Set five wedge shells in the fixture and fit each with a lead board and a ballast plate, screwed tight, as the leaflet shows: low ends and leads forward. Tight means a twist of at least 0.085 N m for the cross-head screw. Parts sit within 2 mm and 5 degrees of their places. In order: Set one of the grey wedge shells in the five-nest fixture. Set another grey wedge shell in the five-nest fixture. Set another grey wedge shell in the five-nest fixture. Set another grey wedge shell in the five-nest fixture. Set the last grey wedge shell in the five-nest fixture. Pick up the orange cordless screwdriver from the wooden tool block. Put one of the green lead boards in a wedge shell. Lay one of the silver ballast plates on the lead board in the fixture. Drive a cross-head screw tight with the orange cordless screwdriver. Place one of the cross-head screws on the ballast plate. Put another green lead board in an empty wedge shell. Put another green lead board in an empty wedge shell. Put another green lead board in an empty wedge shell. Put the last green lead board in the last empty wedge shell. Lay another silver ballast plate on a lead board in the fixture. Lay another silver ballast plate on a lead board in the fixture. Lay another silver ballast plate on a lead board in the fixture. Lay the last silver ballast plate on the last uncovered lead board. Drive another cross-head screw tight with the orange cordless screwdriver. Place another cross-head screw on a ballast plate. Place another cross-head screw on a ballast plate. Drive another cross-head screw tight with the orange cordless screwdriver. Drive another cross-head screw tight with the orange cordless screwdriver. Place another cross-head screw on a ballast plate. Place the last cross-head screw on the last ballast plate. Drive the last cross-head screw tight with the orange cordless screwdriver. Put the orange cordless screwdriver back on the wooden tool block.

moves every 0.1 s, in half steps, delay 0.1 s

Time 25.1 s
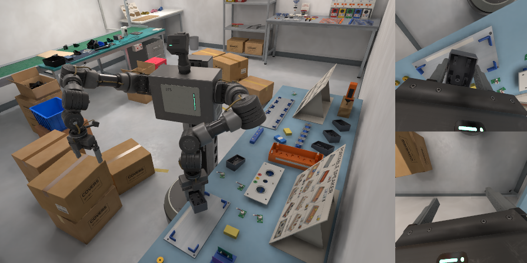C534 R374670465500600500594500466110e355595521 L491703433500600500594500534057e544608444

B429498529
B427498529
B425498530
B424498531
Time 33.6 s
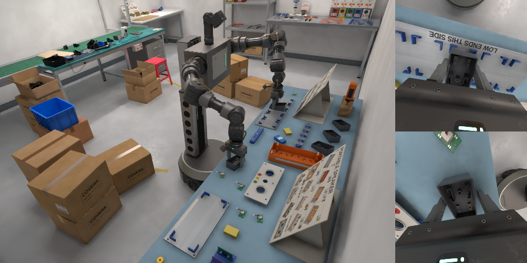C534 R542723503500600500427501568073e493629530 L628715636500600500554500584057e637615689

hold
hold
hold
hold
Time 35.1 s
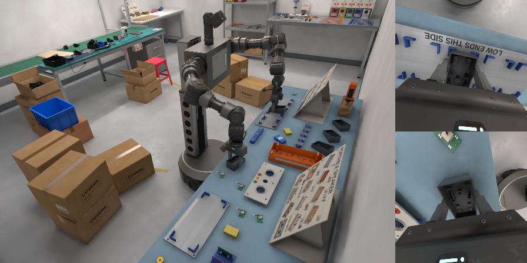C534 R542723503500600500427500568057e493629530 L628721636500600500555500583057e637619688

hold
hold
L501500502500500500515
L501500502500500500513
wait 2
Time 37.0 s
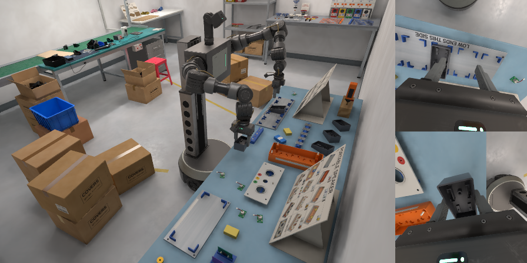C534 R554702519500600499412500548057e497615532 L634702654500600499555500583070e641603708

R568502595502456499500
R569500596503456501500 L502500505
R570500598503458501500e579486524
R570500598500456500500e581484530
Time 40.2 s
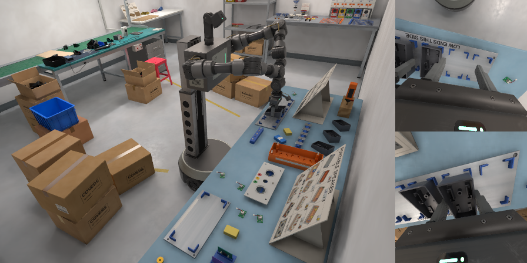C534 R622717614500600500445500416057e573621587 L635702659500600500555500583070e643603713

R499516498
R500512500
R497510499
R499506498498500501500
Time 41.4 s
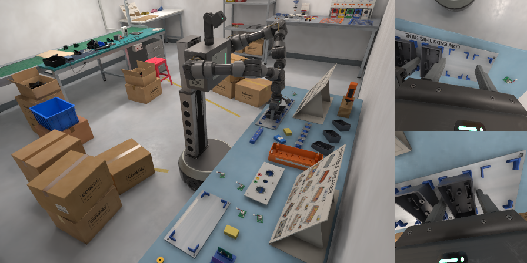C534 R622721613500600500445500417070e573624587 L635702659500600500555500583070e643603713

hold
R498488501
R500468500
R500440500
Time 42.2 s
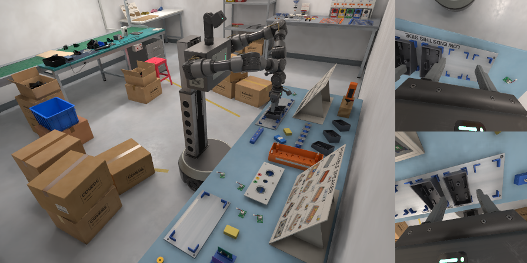C534 R620705612500600500445500417071e571614585 L635702659500600500555500583070e643603713

R424472418e435468413
R418484414501500502500e429474413
R416486415e423478416
R420486417e421484421
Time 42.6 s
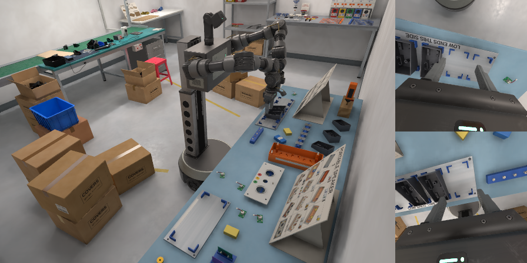C534 R605700596500600500445500417073e559607569 L635702659500600500555500583070e643603713

R418486414e416484423
R418488414
R418488414
R416488415
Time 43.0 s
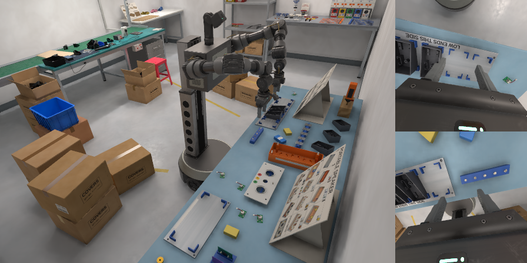C534 R590697580500600500445500417073e543604554 L635702659500600500555500583070e643603713

R419486416
R419486416e403492453
R419486416e401494459
R419488416e401498465
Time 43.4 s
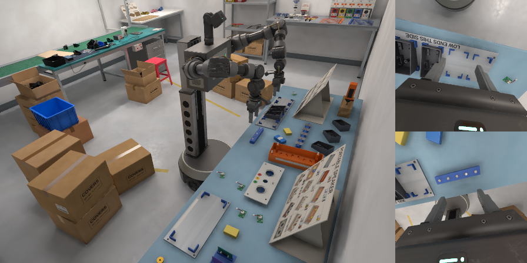C534 R574694564500600500445500417073e524603543 L635702659500600500555500583070e643603713

R418488414e399500470
R419486416e402504476
R419486416e403508479
R420486417e408512484
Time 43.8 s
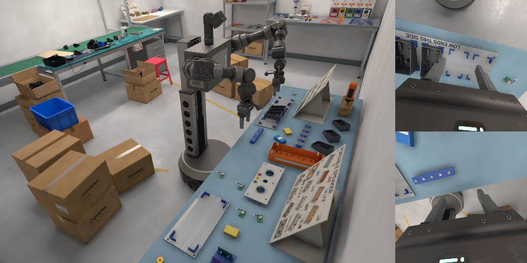C534 R558692547500600500445500416073e504603537 L635702659500600500555500583070e643603713

R423488420e415512490
R433490431
R450492446
R470494467
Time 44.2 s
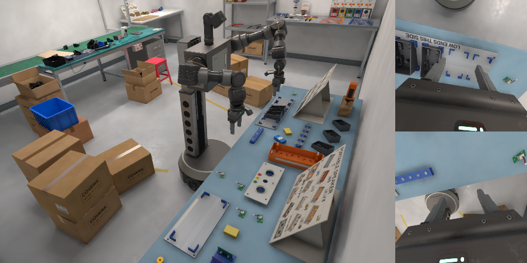C534 R544690533500600500445500417073e487605534 L635702659500600500555500583070e643603713

R487496486
R497498497
R500500500
hold
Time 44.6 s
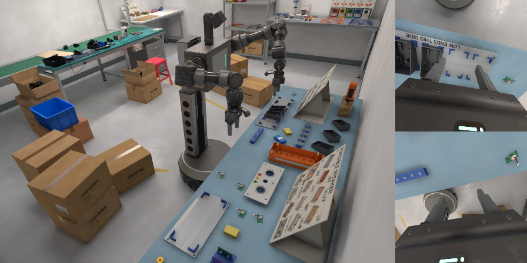C534 R542689530500600500445500417073e483606534 L635702659500600500555500583070e643603713

B500500501
B500500511
B500500527
R503498503 B500500541
B500500540
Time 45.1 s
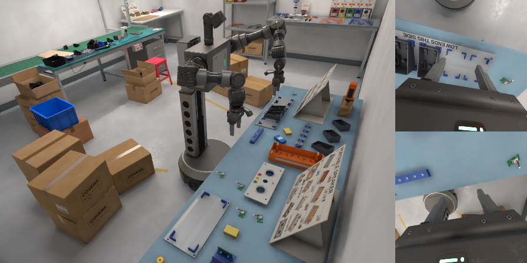C534 R547690531500600500448500415073e488606533 L636702663500600500553500585070e642603717

L501500504 B500500528
B503500514
R494502495 L496498495 B513500514
B526501527
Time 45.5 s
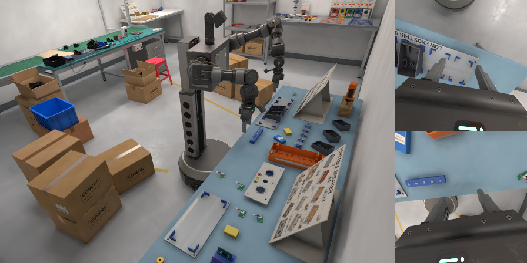C534 R561689535500600500455499411073e502606532 L638702675500600500545500589070e639603729

L506504498 B540502543
R516502504 L512508505 B551502555
R514500505 L510506506 B559503562
B564504569
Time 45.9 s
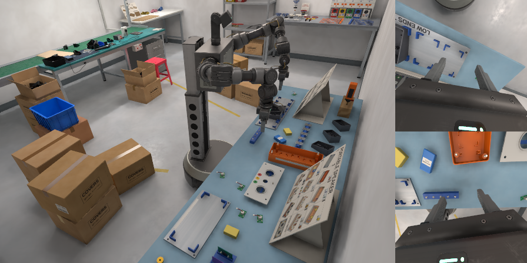C534 R590689536500600500465500406073e532606527 L652702683500600500535500594070e648603737

B565504571
B561504565
B556503560
B546502549
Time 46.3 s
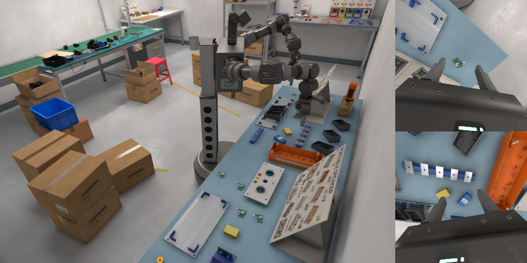C534 R644690546500600500484500401073e589606526 L676702703500600500516500599070e660603755

B535502537
R490498497 B521501524
hold
R490498497 L494496497
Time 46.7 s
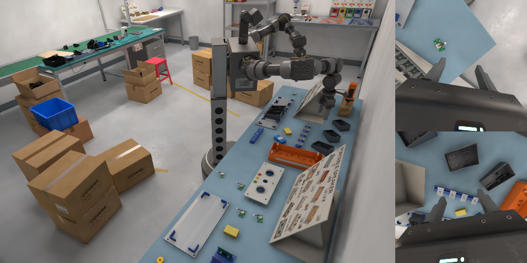C534 R674690558499600500496500400073e621606531 L687702717500600500504500600070e665603767

hold
hold
hold
R500508482500518500500
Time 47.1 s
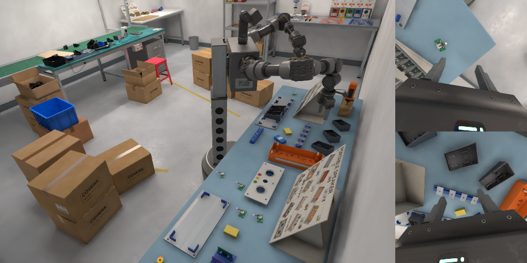C534 R673689557500600500496500400073e621606531 L686702716500600500505500600070e666603766

R493516457500538500500
R487528424500564500500
R486534405500580500500
R485540393500592500500
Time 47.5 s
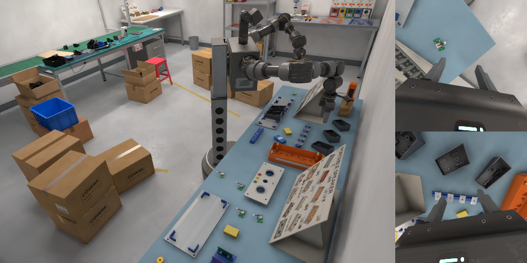C534 R672692550500600500474500403073e618610528 L687702716500600500505500600070e666603767

R485544395500594500500e468534478
R487552408498582500500
R489558424498566500500
R494560453498542500500
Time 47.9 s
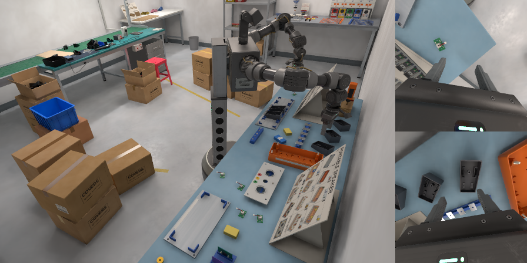C534 R670701531499600501424500435073e612617524 L687702716500600500505500600070e666603767

R495552475498520500500 L500500498
R497530494
R498510500
R500500502500500498500
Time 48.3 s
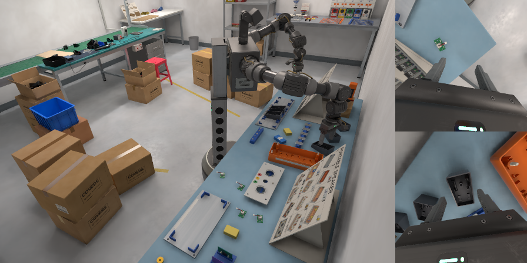C534 R668711524499600500413499451073e612622523 L687702716500600500505500600070e666603766

hold
hold
R500516500
R498532500
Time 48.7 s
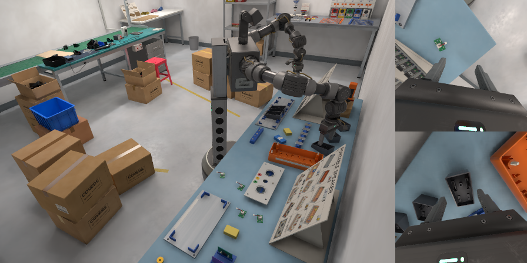C534 R668711524500600500413500451073e611622523 L687702716500600500505500600070e666603766

R496546500
R498550500e504526499
R498544500e504528499
R500534500e502524498
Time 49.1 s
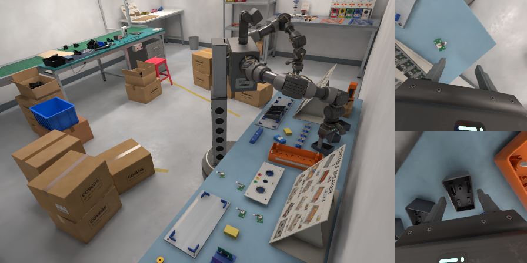C534 R668718524500600500413500451073e612625523 L687702716500600500505500600070e666603766

R500520500e504516500
R500512500500500500473e502510500 L500500502
Re500506500
R500502500500500498500
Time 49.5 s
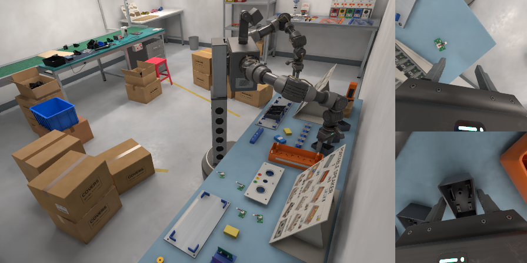C534 R668723524500600500413500451073e613629523 L687702716500600500505500600070e666603766

hold
hold
R502500502
R500500500
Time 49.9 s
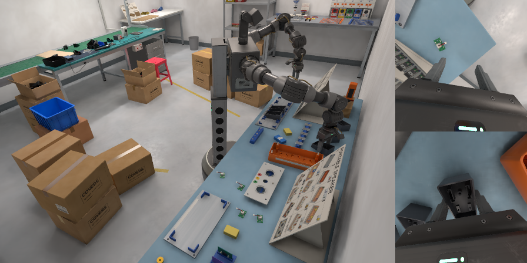C534 R668723524500600500413500451057e612629522 L687702716500600500505500600070e665603766

hold
hold
hold
R500478500
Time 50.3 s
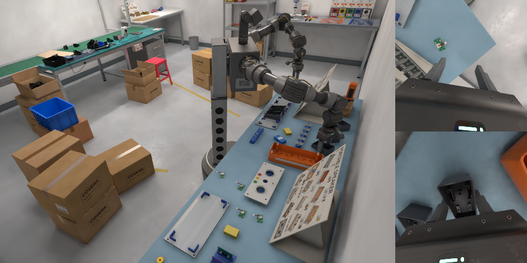C534 R668723524500600500413500451057e612629522 L687702716500600500505500600070e665603766

R500452500
R500418502
R497400510
R493406541500502502500
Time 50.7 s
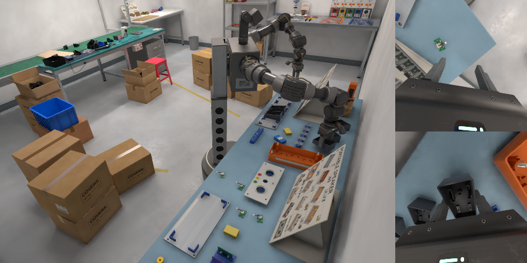C534 R668713524501600500413501451057e610627522 L687702716500600500505500600070e665603766

R487428575500504502500
R481456600500506502500e501472504
R480470614500508500500e511464509
R477476618502512502500e522462515
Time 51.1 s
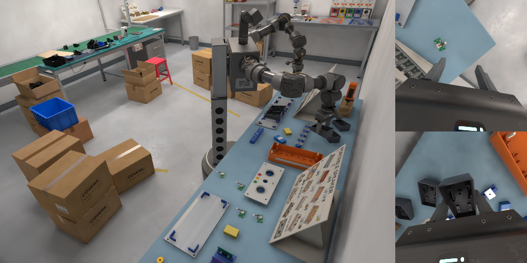C534 R665700538501600499411500454057e608622522 L687702716500600500505500600070e665603766

R477476620502514502500e528460518
R475472620502516502500e535454525
R475466618502516500500e540452531
R475462618502518500500e546452536
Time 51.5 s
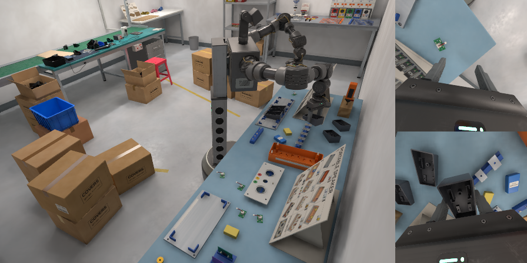C534 R661695560500600499407500462057e613614525 L687702716500600500505500600070e666603766

R477462616502518500500e551450543
R477462618502514502500
R479466618502512502500
R483470621
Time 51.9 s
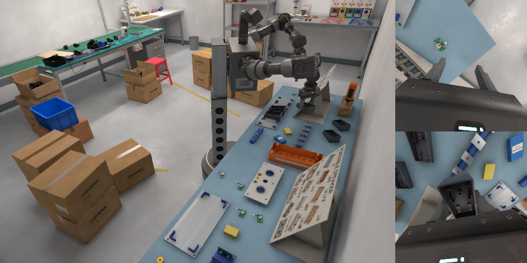C534 R657688582501600499404500472057e623604533 L687702716500600500505500600070e666603766

R485476621
R489482624502494502500e575450594
R488490626502490502500e575454606
R490498628502482500500
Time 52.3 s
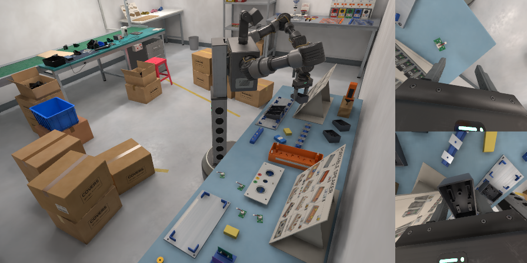C534 R654684605500600499404500472057e636595548 L687702716500600500505500600070e666603766

R492508626502478500500
R499516625502472500500
R501524621500468502500
R503532621500464500500e561512628
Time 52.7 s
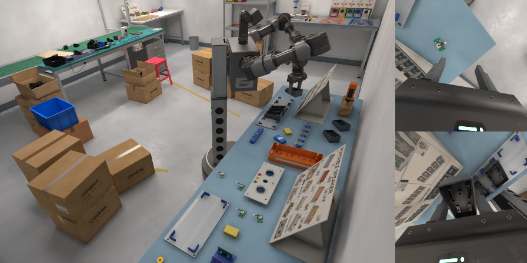C534 R654685629500600499409500458057e651590570 L687702716500600500505500600070e666603766

R506540616502460500500e553530622
R508546614502456500500e550546615
R510552610502452500500e542548614
R511558602502452500500e533550611
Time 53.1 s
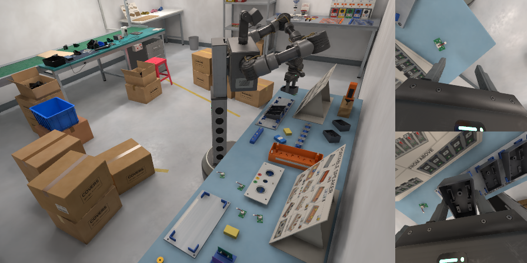C534 R655693651499600499424499435057e662595594 L687702716500600500505500600070e666603766

R512566594502456498500
R508576567500468498500
R505582539500480498500
R502572514
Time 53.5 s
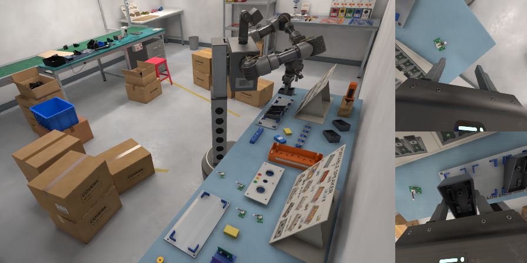C534 R657706667500600499444499417057e668606614 L687702716500600500505500600070e666603766

R502556502
R500532498
hold
hold
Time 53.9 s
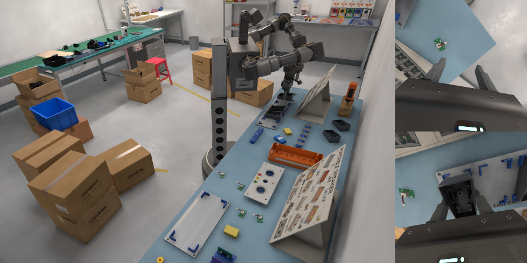C534 R657716668500600500445500416057e670615618 L687702716500600500505500600070e666603766

R500500500
R500500500
R500504498
R500512498
R500518498
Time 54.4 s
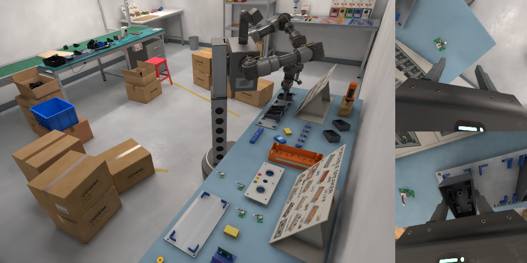C534 R657716668500600500445500416057e670616618 L687702716500600500505500600070e666603766

R500520498
R500518500
R500516500
R500510500
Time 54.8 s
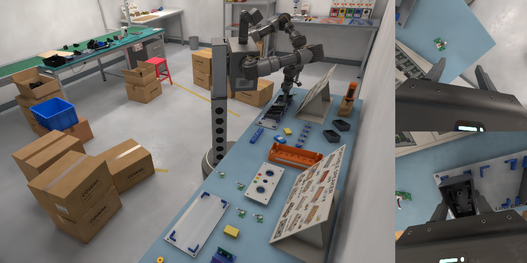C534 R657720668500600500445500416057e671619618 L687702716500600500505500600070e666603766

R500506500
R500504500
hold
hold
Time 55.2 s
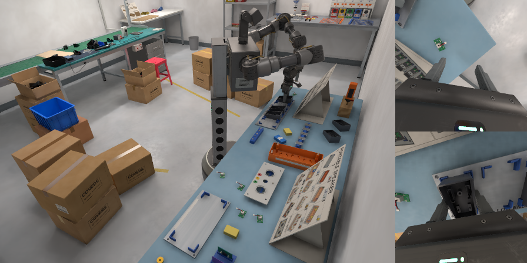C534 R657721668500600500445500416057e671620618 L687702716500600500505500600070e666603766

R500500500500500500514
R500500500500500500513
hold
hold
